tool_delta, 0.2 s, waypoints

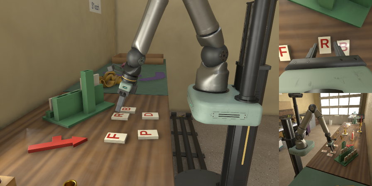R -85 320 843, -32 95 4, 11 0 99, 55. Base. Camera 374, 0 30 96, 100 0 0

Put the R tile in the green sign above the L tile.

R498497504499502502500 B500500500
